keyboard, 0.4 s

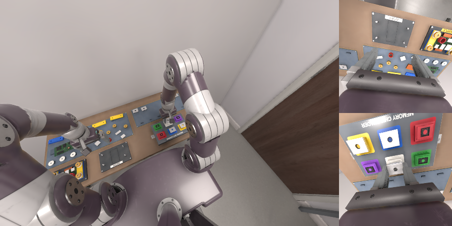R -10 676 389, -1 100 0, -90 0 -43, 39. L -366 580 188, 0 100 0, -90 0 -43, 94. Base. Camera 744, 0 84 55, 100 0 0

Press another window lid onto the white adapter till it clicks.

R> d1 f7 s1 x11
